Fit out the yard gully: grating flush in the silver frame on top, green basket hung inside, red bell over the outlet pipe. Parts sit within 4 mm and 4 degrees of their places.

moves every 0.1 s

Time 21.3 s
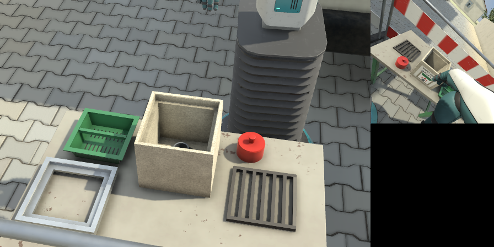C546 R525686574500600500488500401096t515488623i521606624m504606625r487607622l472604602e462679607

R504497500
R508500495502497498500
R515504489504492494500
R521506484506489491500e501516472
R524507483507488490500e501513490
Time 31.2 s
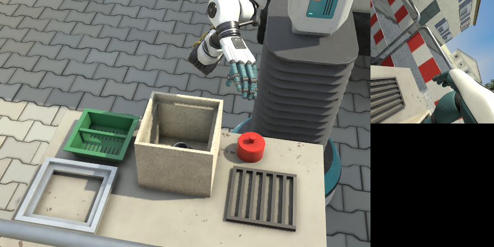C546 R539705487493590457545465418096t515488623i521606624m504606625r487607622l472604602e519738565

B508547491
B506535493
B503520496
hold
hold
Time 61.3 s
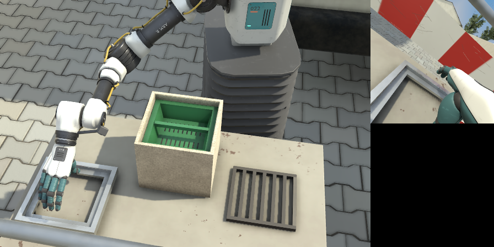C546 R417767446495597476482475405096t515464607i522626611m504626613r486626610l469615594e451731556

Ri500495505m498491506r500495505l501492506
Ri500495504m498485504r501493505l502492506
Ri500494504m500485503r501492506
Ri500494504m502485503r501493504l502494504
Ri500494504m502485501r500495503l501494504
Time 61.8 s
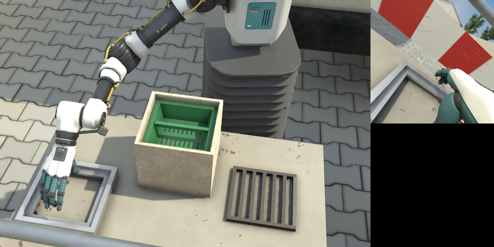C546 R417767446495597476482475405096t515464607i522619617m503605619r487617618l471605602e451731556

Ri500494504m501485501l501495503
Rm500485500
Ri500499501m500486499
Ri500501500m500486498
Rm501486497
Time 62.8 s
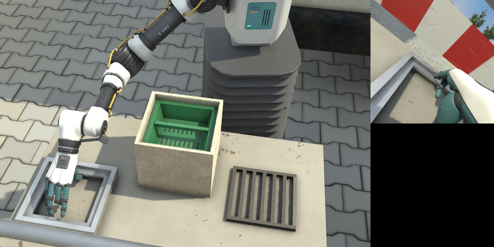C546 R417778447496597476482475405096t515463606i522613621m505560610r487614619l472600605e454735556

R502506508501499500500m500490492
R502504508504499500500m500490492
R501505504509500499500m501491491
R501506501511501498500m500492491
R501506500510500498500m500493490
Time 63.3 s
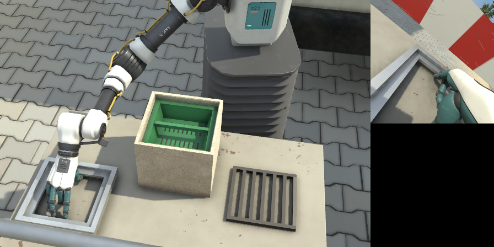C546 R417782449498599488482488402096t515465608i522613621m505545596r487614619l472600605e455735553

R501504499507500499500m500493490
R501502498505500499500m500494490
R501501499m500495490
R501501500502500500500t500499499i500503499m500496490
Ri500505497m500497490
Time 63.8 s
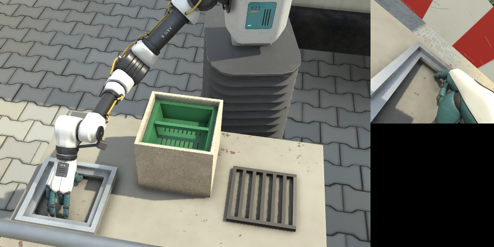C546 R417783448499600494482494402096t515464607i522615620m505536580r487614619l472600605e458735547

Ri500506497m500497490
Ri500503498m500499491
Rt500501500i502507495m500500493r498515492
Ri503506496m500502495r497515492
Rt500500501i504505496m500503496r496514492
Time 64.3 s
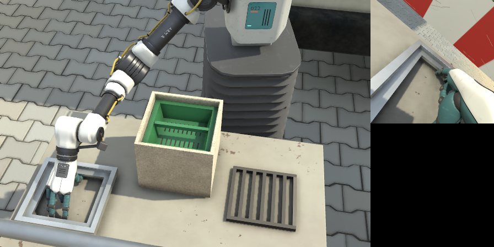C546 R417784449499600495482495402096t515465607i523622616m505536568r486621616l472600605e458735546

Rt500499500i505507494m500503497r495514491
Ri505509494m500503497r494514491
Ri504513491m500503498r493513491
Ri502513490r493513490
Ri500513490r494513490
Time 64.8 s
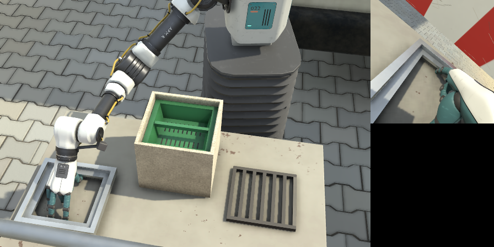C546 R417784449499600497482497402096t514468609i526625614m505540564r483625614l472600605e459735545

Ri498513490r496513490
Ri497513490r498513490
hold
hold
R500497500497500501500
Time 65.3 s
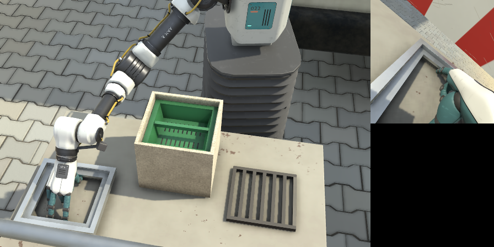C546 R417784449500600499482499402096t514470611i524627612m505540564r482627613l472600605e459735544

R500496502498500500500
R501496504499500500500
R501495505500500500500
R501495506
R501495506499500501500i502507494r503507494
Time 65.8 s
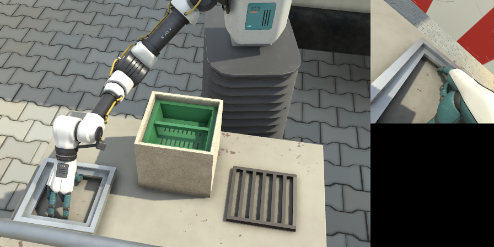C546 R418783451501600502482503402096t514474614i524631609m505540564r481631610l472600605e458735545

R502495507500500501500i503506494r506511490
R502495506500500500500i503505495r508512489
R502494505500500500500i502505495r508512488
R501494505500500500500i499507493r505512488
R501492504i496509491r501512488
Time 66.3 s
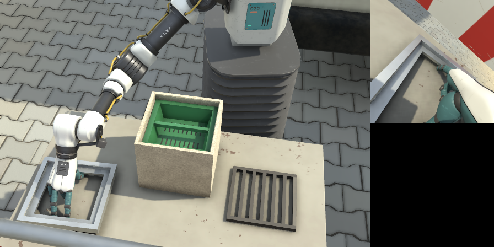C546 R418783454502600506482506402095t514477616i528633607m505540564r489636606l472600605e457734547

R501491502499499501500
R501490501
R501489500
R501487500497500501500
R501485500
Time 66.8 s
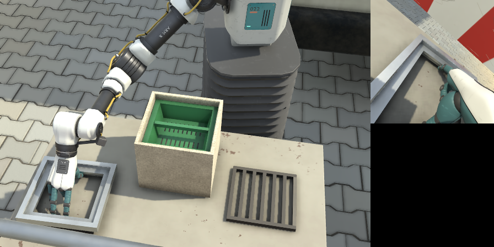C546 R418782454501600505482505402094t514479617i525635605m505540564r488638605l472600605e456734548

R501484501498500501500
R501479501498500501500
hold
hold
hold
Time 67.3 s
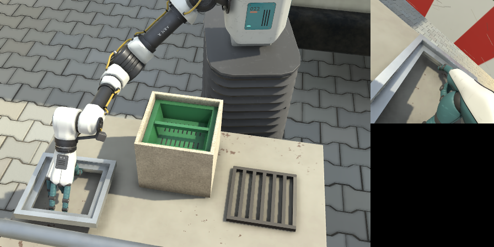C546 R418777454501600503483503402094t514479617i525635605m505540564r488638605l472600605e454733550

R501493501
hold
R501488502
R502483502
R501474501
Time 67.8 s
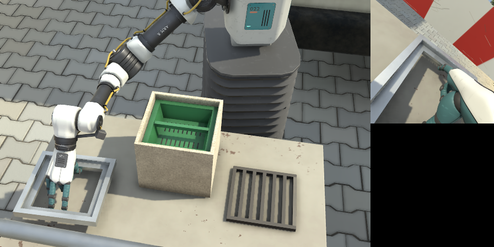C546 R418775454501600503482503402094t514479617i525635605m505540564r488638605l472600605e453732550

R501467501
R501456500499499501500
R500449500500498500500
R499445499500497500500
R499446499500497500500
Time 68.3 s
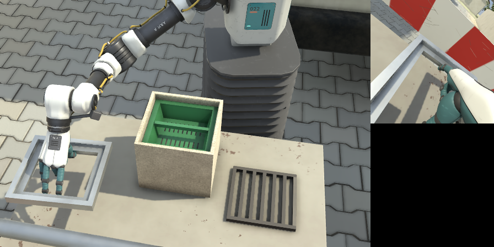C546 R417754453501600503486504401094t514479617i525635605m505540564r488638605l472600605e449724549

R499446498501497500500
R499446498501498500500
R499446497500497500500
R498447497500497500500
R498450497500498500500
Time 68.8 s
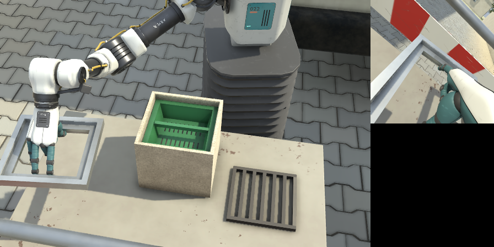C546 R416729451501600506490506401094t514479617i525635605m505540564r488638605l472600605e449715538

R499456497500498501500
R500470498
R501483499
R501492501
R501493501499500500500
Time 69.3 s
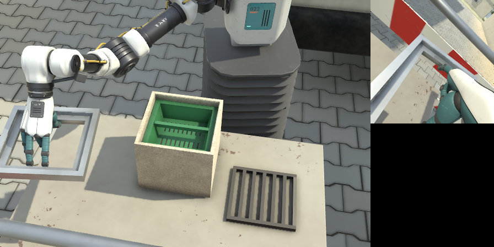C546 R415721450501600506492506401094t514479617i525635605m505540564r488638605l472600605e452710530

hold
hold
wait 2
R502493503
hold
R502493503
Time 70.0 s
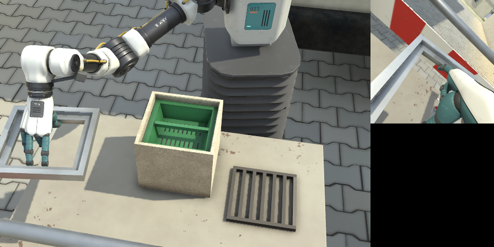C546 R415721450501600506492506401094t514479617i525635605m505540564r488638605l472600605e452710530

hold
hold
hold
B499505499
B498513497
R504492503 B497522494
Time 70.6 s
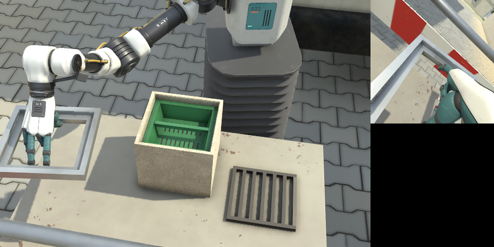C546 R417722451502600506491506401094t514479617i525635605m505540564r488638605l472600605e454710531

B496532492
B495540490
B495548488
R502494502 B494554486
B493560484
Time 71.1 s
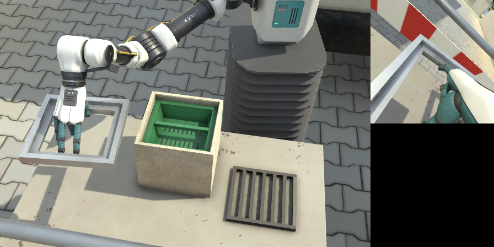C546 R436721461501600506487506401094t514479617i525635605m505540564r488638605l472600605e474710538

B492564483
B492568482
B492570482
B492572482
B492571482
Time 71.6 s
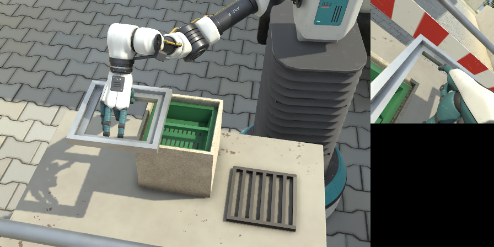C546 R464721474502600506481506402094t514479617i525635605m505540564r488638605l472600605e507710548

B492569482
B492567483
B493562484
B493557485
B494550487
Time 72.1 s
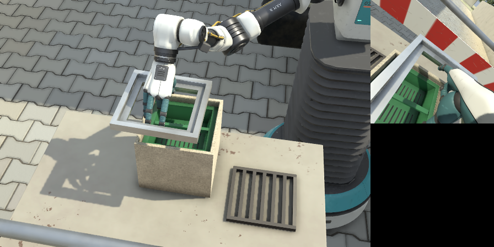C546 R491721484502600506475506403094t514479617i525635605m505540564r488638605l472600605e538710556

B495543489
B496535491
B496527493
B498517496
B499508498
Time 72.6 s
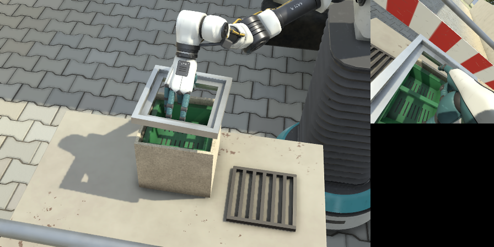C546 R503721488502600505472506404094t514479617i525635605m505540564r488638605l472600605e555710559

hold
hold
hold
hold
hold
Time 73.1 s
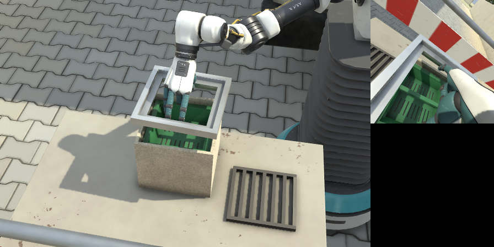C546 R502721488502600506472506404094t514479617i525635605m505540564r488638605l472600605e555710559

hold
hold
hold
R500495499
R498498497500499500500
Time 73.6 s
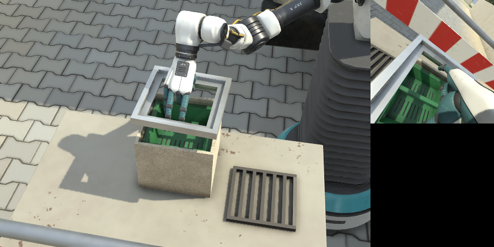C546 R502721487502600506472506404094t514479617i525635605m505540564r488638605l472600605e555710559

R497505496501497500500
R496511496501496500500
R498510497501497500500
R500504499500498500500
R502498501
